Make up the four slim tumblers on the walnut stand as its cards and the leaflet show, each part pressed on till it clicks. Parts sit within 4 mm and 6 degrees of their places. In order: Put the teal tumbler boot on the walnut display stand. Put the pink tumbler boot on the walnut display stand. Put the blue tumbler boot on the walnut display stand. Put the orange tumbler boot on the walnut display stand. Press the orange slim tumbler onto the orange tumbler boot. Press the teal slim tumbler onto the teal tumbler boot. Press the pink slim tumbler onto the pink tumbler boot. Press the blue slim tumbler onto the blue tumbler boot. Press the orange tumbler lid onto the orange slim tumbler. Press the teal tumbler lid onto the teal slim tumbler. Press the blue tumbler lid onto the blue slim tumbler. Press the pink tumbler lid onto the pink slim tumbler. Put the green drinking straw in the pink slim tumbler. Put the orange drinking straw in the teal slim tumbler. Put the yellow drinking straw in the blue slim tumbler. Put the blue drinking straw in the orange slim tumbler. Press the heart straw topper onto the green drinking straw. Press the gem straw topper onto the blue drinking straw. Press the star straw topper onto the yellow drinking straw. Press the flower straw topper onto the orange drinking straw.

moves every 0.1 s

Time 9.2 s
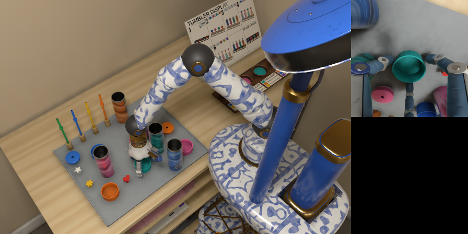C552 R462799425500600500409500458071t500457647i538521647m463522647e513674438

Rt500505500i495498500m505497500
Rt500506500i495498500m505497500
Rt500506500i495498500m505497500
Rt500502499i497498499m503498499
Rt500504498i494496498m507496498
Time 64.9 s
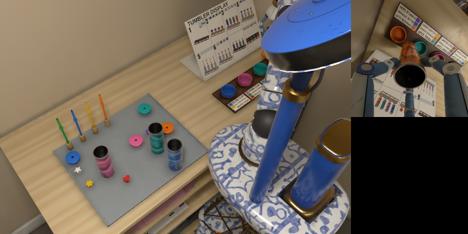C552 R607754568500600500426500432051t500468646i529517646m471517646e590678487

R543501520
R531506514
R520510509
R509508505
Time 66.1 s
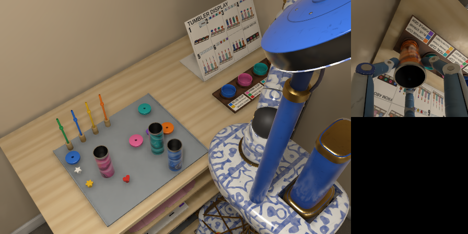C552 R618766574500600500426500432051t500468646i529517646m471517646e597693495

R500517500
R500515500
R500511500t500529487m539480476
R500511499
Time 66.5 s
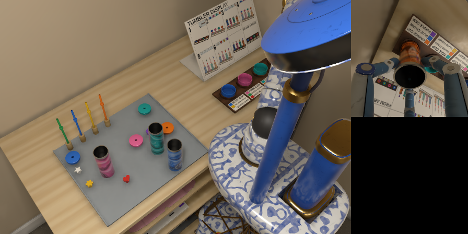C552 R618771574500600501426501432050t500468645i529517646m471517646e598694496

R500514500
R500514500t500530486i463478477m537478477
hold
hold
R499506500t500516494i480488492m521488492
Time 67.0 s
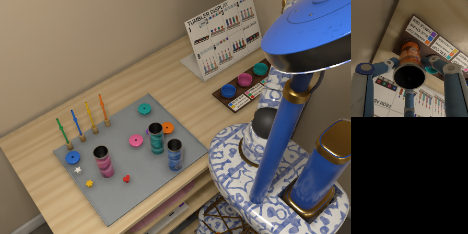C552 R619772573501600501426501432050t500468645i529517645m471516645e598694496

R499501500t500501500i500500501m501500501
R500500500t500499500m500501500
Rt500499500i501501500m499501500
Rt500499500m499501500
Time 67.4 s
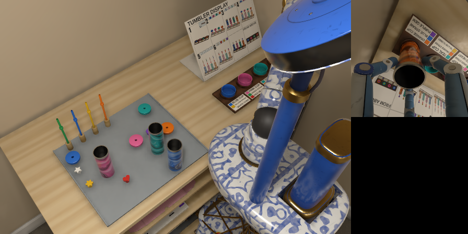C552 R619771574500600500426500432056t500465646i531518646m468518646e598694496

R499499500t500498500i501501500m499501500
R499491500t500494500i505503500m496503500
R500482500t500493500i506504500m495503500
R500478500t500495501i504502501m497502501
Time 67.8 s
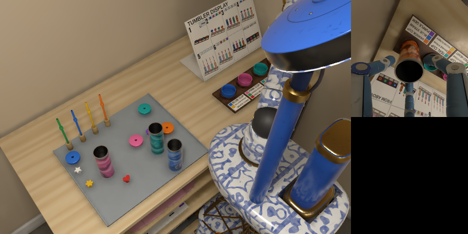C552 R618767574500600500426501432066t500459646i535521646m465520646e598693495

R499477499t500498501
R495479496
R490481491
R480487482
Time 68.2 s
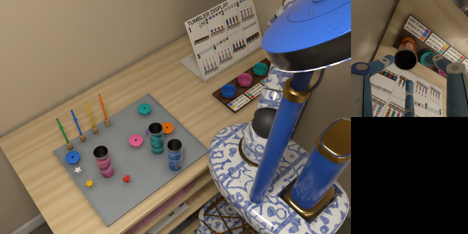C552 R616759572500600500426501432068t500458647i536521647m464521647e596688493

R470492473
R463496467
R460499464
R458501463
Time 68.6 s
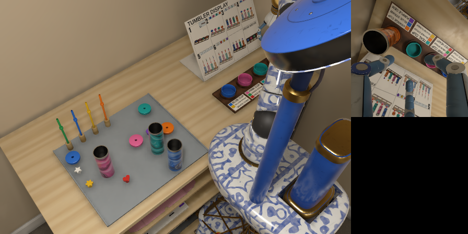C552 R600757557501600501426501432068t500458647i536521647m464521647e589671481

R458501463
R458501463
R458500463
R458499463
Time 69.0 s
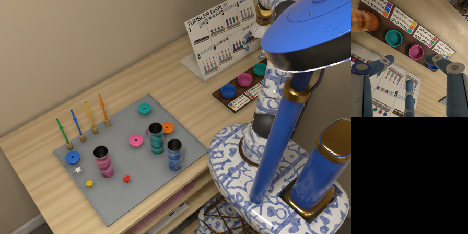C552 R582758541501600501426501432068t500458647i536521647m464521647e581660468

R458499463
R458500464
R458499463
R458499463
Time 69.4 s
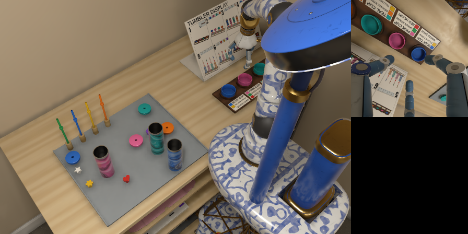C552 R565757525501600501426501432068t500458647i536521647m464521647e575653456

R458499463
R459500464
R458500463
R457500463
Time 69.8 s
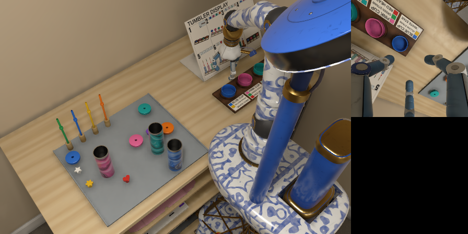C552 R547757509501600501426501432068t500458647i536521647m464521647e570650446

R457500463
R458500463
R458501463499500501500
R457501463
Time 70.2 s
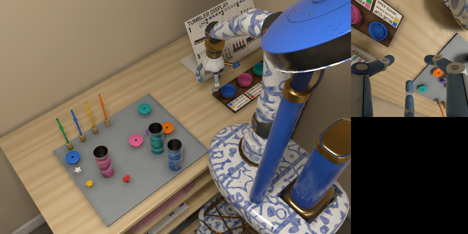C552 R529758493501600501426501432068t500458647i536521647m464521647e567648438

R457501463
R458501464
R458501463
R458501463
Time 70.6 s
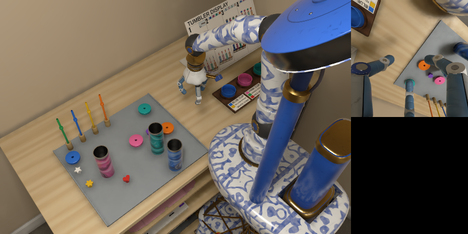C552 R512758478501600501426502432068t500458647i536521647m464521647e564648436

R457501463
R458500464
R458499463
R458499463
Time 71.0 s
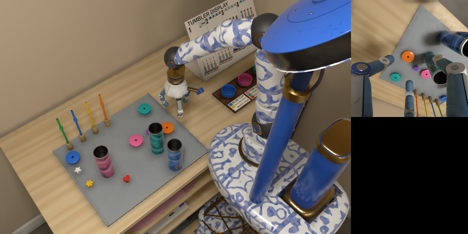C552 R497758464501600501426502432068t500458647i536521647m464521647e559650438

R458499463
R461500466499500501500
R465502469
R474507478
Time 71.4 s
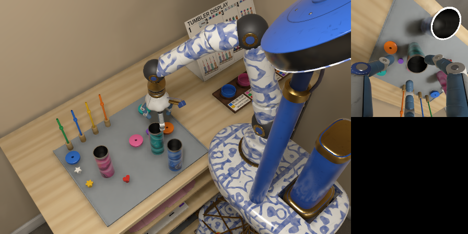C552 R479759448501600501426501432068t500458647i536521647m464521647e549653442

R483511486
R492508494
R498503498499500501500
hold
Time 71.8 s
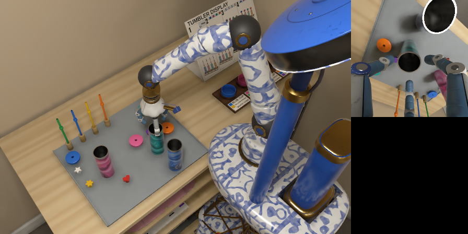C552 R476762445501600500426501432068t500458647i536521647m464521647e544655444

hold
R501512500
R501523500
R500527501
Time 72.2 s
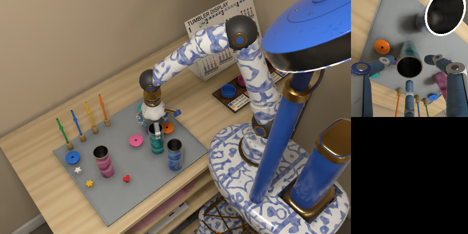C552 R476768445500600500426500432068t500458647i536521647m464521647e542656445

R501524500
R501514500
R500504500
hold
hold
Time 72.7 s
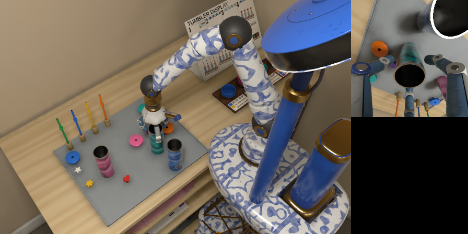C552 R476773445500600500426500432068t500458647i536521647m464521647e539658447

Rt500505500i495498500m505497500
hold
Rt500506500i495497500m505497500
Rt500506500i496497500m505497500
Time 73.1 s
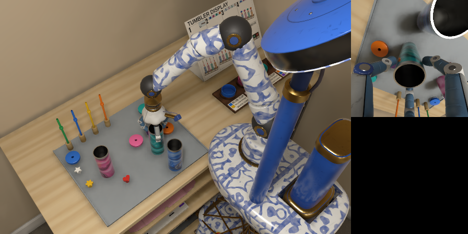C552 R476773445500600500426500432057t500463647i531518647m469518647e539658447

Rt500506500i496497500m505497500
Rt500501500i499499500m501499500
Rt500512496i484491494m516491494
Rt500524490i470483485m531482484
Rt500533484i461477475m540477474
Ri462478476m539477475
R501494500i463478477
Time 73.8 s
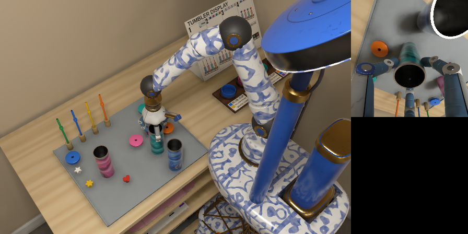C552 R476773445500600500426500432051t500468646i529517646m471518646e539658447

R501484501
R506477505t500530486
R514477512
R524481522
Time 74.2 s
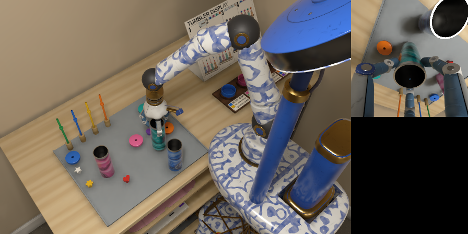C552 R478767447500600500426500432051t500468646i529517646m471518646e545655445

R533487531
R540492536
R542494537
R542495538
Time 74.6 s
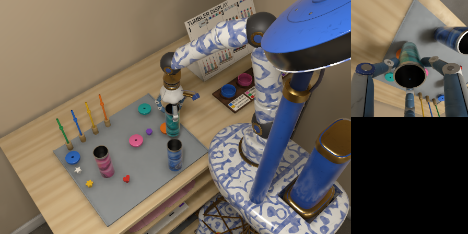C552 R495761462499600499426499432051t500468646i529517646m471518646e557650441

R542495538
R542495538
R542494538
R542494539
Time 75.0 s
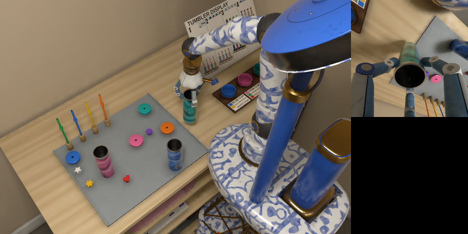C552 R512759478499600499426499432051t500468646i529517646m471518646e564649437

R543495539
R542496538
R542495538501500499500
R543495539
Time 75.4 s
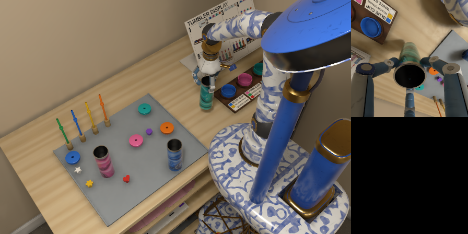C552 R530758494499600499426499432051t500468646i529517646m471518646e567648438

R543496539i462479477m538476476
R543497539
R543498539
R543498539
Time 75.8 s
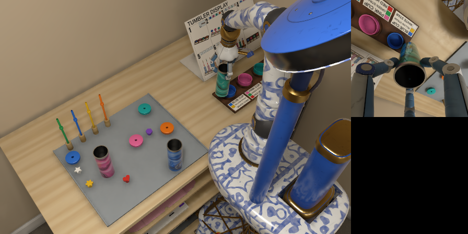C552 R548756511499600499426499432051t500468646i528518646m471517646e570650446

R542498538
R542498538
R543498539
R542498539501500499500
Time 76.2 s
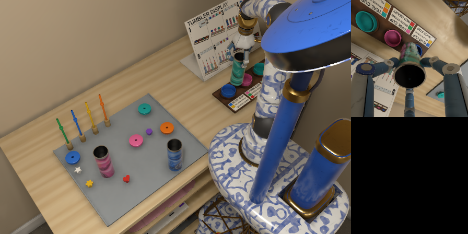C552 R566756527499600499426499432051t500468646i528518646m471517646e574653456

R542497538e517514527
R542497538
R543496539
R540496537
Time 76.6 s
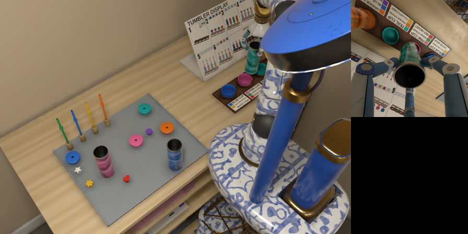C552 R584754543500600499426499432051t500468646i528518646m471517646e582660468

R537498533
R530503526
R520509518
R510509510
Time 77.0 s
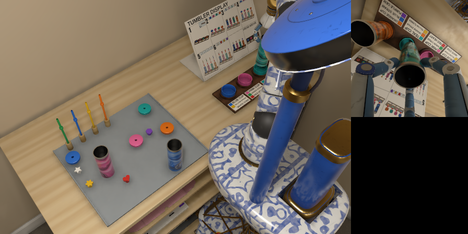C552 R597756554500600499426499432051t500468646i528518646m471517646e587668478

R504504504
hold
R499499500
hold
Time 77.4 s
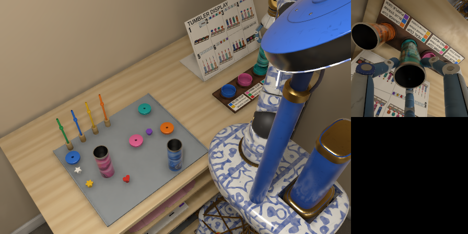C552 R598757556500600500426500432051t500468646i528518646m471517646e588669479

hold
R499510501
R499521501
R499522501
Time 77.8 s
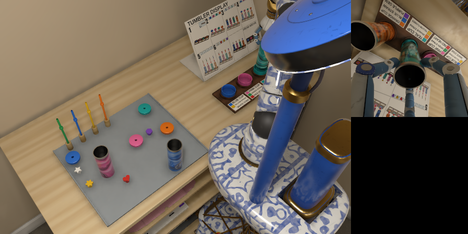C552 R598762556500600500426500432051t500468646i528518646m471517646e588670480

R499517500
R500516500
R500517500
R500516500
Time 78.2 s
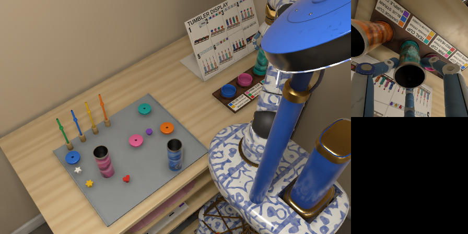C552 R597768556500600500426500432051t500468646i528518646m471517646e588673483

R500512500i463477477m539477475
R500511500
R500514500
R500514500t500531486i464478478m538478477
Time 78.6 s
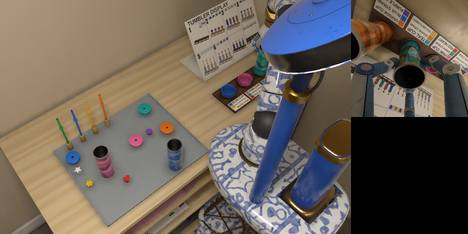C552 R597772556500600501426501432050t500467646i528517645m471517646e589673483

hold
hold
R500507500t500516494i480488492m521488491
R500501500t500499500i499500500m501500500
R500500500i500500501m500500501
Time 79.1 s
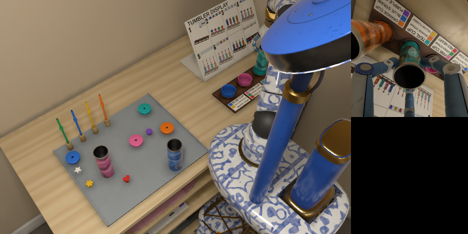C552 R597771556500600500426500432052t500466646i529517645m470517646e589673483

Rt500499500i501500500m499500500
Rt500499500i501500500m499500500
R500499500t500498500i501501500m499501500
R500491500t500494500i505503500m495503500
R500482500t500493500i506503500m495503500
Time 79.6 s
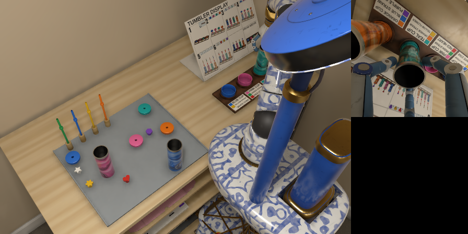C552 R597770556500600500426500432059t500462646i531519646m467519646e589673483

R500477499t500496501i505502501m496502500
R499478499
R494479496
R488481491
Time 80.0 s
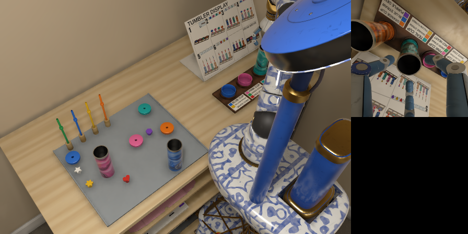C552 R597761555500600500426500432068t500458647i536521647m464521646e587669479

R477486482
R467492474
R460496468
R457499466
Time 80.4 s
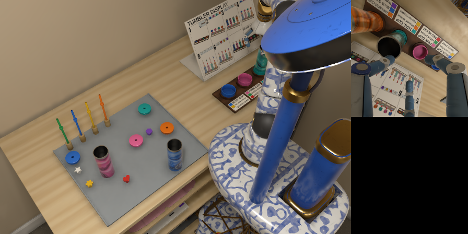C552 R584757545500600501426501432068t500458647i536521647m464521646e582661470

R456500465
R456501465
R456501465
R456500466
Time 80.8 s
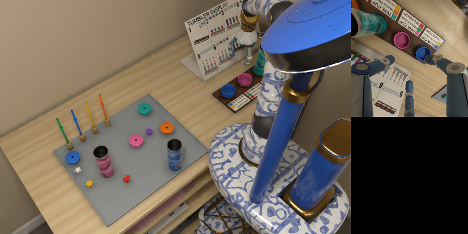C552 R565757530500600501426501432068t500458647i536521647m464521646e575655459

R456500465
R456500465
R456500465
R456500465
